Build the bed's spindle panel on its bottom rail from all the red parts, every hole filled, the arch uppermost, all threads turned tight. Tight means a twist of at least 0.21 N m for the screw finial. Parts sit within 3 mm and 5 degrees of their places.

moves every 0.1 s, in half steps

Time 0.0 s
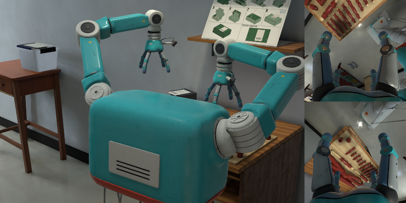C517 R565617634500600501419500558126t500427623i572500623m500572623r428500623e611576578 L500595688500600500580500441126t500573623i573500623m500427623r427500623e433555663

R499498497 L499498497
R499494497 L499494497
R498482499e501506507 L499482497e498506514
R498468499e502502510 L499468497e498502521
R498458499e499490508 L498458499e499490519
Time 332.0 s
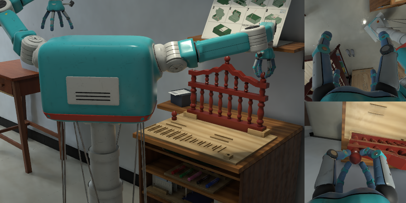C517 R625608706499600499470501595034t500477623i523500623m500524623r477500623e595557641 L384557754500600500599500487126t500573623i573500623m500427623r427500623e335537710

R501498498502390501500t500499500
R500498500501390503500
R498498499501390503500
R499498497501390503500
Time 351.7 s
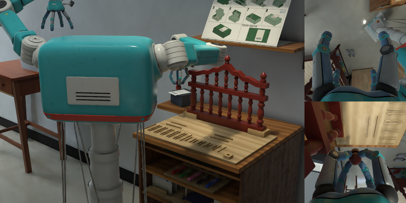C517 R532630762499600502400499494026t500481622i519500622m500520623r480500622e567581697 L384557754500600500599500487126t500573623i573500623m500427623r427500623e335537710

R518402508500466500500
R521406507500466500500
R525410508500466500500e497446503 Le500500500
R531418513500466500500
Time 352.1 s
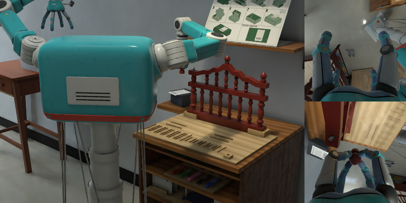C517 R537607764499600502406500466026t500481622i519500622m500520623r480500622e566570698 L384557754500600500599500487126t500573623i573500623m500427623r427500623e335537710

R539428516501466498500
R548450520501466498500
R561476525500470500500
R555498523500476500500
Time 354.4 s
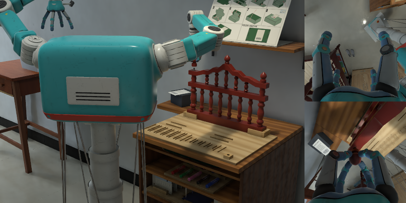C517 R552602771500600501421500438026t500481622i519500622m500520623r480500622e564565700 L384557754500600500599500487126t500573623i573500623m500427623r427500623e335537710

R500508500m498487494
R500508500499500502500i488499494m498487494
R501508498i488499494m498487494
R501508498500500500500i488499494m498487494
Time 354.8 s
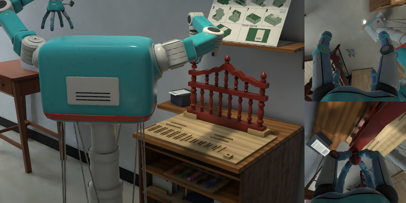C517 R552605771499600500421499438026t500481622i519500622m500520623r480500622e563566701 L384557754500600500599500487126t500573623i573500623m500427623r427500623e335537710

R501508498i488499494m498487494
R499508497i488499494m498487494
R499508497i488499494m498487494
Rm498487495r513499495
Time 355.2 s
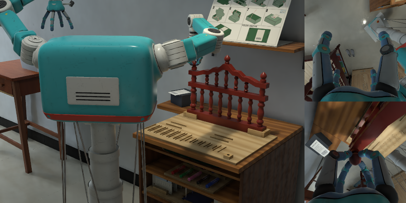C517 R552607771499600500421500438026t500481622i519500622m500520623r480500622e564567700 L384557754500600500599500487126t500573623i573500623m500427623r427500623e335537710

R501496498t500510495i486499493m498485493r515499493
Rt500511495i485499493m498484493r516499493
Ri485499493m498484493r516499493
Ri485499493m498484493r516499493
Ri485499493m498484493r516499493
R499498497i485499493m498484493r516499493
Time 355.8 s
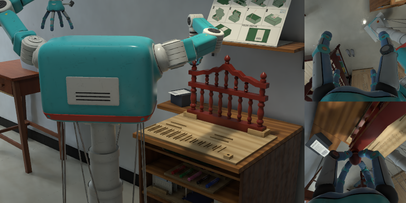C517 R552607771499600500421500438025t500481622i519500622m500520623r480500622e564567700 L384557754500600500599500487126t500573623i573500623m500427623r427500623e335537710

R499498497500504500500i485499493m498484493r516499493
R501498498500534500500i485499493m498484493r516499493
R501498498498570499500i485499493m498484493r516499493
R499498497498588499500i485499493m498484493r516499493
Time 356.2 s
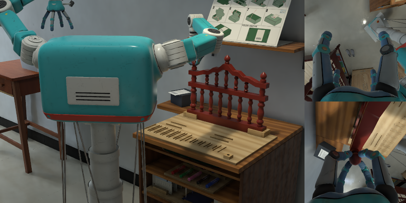C517 R552607771499600500405499469025t500481622i519500622m500520623r480500623e563568701 L384557754500600500599500487126t500573623i573500623m500427623r427500623e335537710

R499498497500592500500i485499493m498484493r516499493
R501500498500592500500i485499493m498484493r516499493
R501500498500592500500i485499493m498484493r516499493
R501498498498592499500i485499493m498484493r516499493
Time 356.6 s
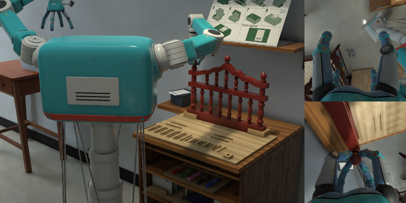C517 R552607771499600500407499536025t500481622i519500622m500520623r480500623e563569701 L384557754500600500599500487126t500573623i573500623m500427623r427500623e335537710

R501498498498592499500t500512494i483499491m498482491r518499491
R501500498501592498500t500513494i482499491m498481491r518499491
R501500498501594498500i482499491m498481491r518499491
R501498498500594500500i482499491m498481491r518499491
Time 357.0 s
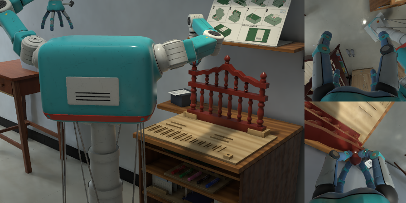C517 R552607771499600500451499587025t500481622i519500622m500520623r480500622e563570701 L384557753500600500599500487126t500573623i573500623m500427623r427500623e335537710

R501498498500592500500i483499491m498481491r518499491
R501498498500592500500i483499491m498481491r518499491
R499498497500592500500i483499491m498481491r518499491
R499500497500592500500i483499491m498481491r518499491
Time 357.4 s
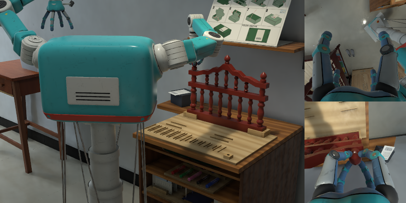C517 R552607771499600500517500598025t500481622i519500622m500520623r480500622e563571701 L384557754500600500599500487126t500573623i573500623m500427623r427500623e335537710

R501498498500592500500i483499491m498481491r518499491
R501498498500594500500i483499491m498481491r518499491
R501498498500594500500i483499491m498481491r518499491
R501498498500592500500i483499491m498481491r518499491
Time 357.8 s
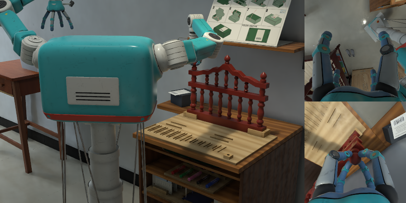C517 R552607771499600501576500565025t500481622i519500622m500519623r480500622e562573701 L384557754500600500599500487126t500573623i573500623m500427623r427500623e335537710

R501498498500592500500i483499491m498481491r518499491
R501500498498592499500i483499491m498481491r518499491
R499498497498592499500i483499491m498481491r518499491
R499498497501592498500i483499492m498481491r518499491
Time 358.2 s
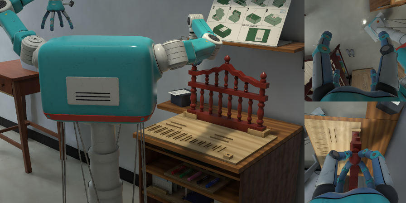C517 R552607771499600500599501510025t500481622i519500622m500519623r480500622e561574702 L384557754500600500599500487126t500573623i573500623m500427623r427500623e335537710

R501498498501592498500i483499492m498481491r518499491
R501498498500592500500i483499492m498481491r518499491
R501498498500570500500i483499491m498481491r518499491
R501498498500532500500i483499491m498481491r518499491
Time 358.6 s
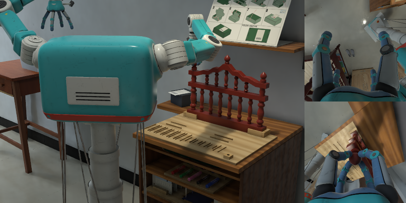C517 R552607771499600500585501448025t500481622i519500622m500519623r480500622e561576702 L384557754500600500599500487126t500573623i573500623m500427623r427500623e335537710

Ri483499491m497481491r518499491
R499498497i483499491m497481490r518499491
Rt500512494i484499492m498482491r517499492
R501498498500498500500t500506498i492500497m499491497r509500497
R501498498500494500500t500499500i500500501m500500501r500500501e504496495
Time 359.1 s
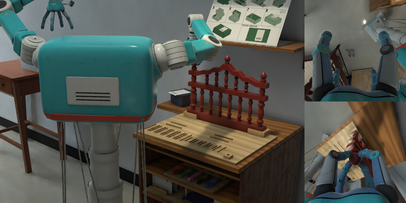C517 R552607771499600500585501448025t500481623i519500622m500520623r480500623e561576702 L384557754500600500599500487126t500573623i573500623m500427623r427500623e335537710

R501498498500478500500t500498500i502500500m500502500r498500500e509484493
R501500498500458500500t500497500i503500500m500503500r497500500
R501500498502432501500i502500499m500502499r498500499
R499498497502406501500
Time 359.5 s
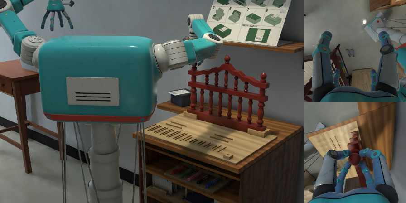C517 R552607771499600501599501485032t500478623i522500622m500522623r477500623e562574702 L384557754500600500599500487126t500573623i573500623m500427623r427500623e336537710

R499496497502394501500
R499494497502392501500
R501496498500390500500m500501500
R501496498500390500500t500499500i501500501
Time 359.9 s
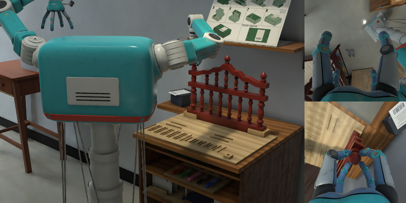C517 R552607771499600500579500562033t500477623i522500622m500523623r477500623e562573701 L384557754500600500599500487126t500573623i573500623m500427623r427500623e336537710

R501496498502390501500
R501496498502390501500e506488496
R501498498500390500500i501500500
R499496497500390500500r499500500
